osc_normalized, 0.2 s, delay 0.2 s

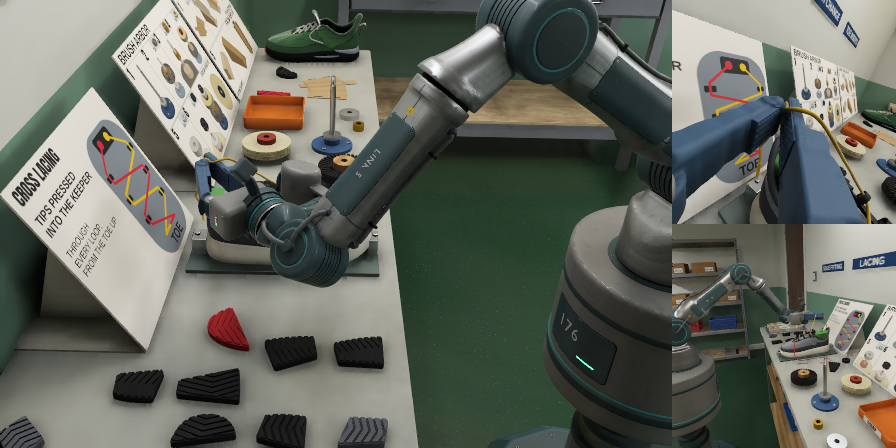R 722 -231 1037, 33 -94 7, -94 -33 0, 2. Base. Camera 849 650 1502, -29 -79 -54, -94 34 2

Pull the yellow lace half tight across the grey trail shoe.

[0.047, 0.019, 0.013, 0.014, 0.008, 0.013, 0.67, 0.000, 0.000, 0.000]
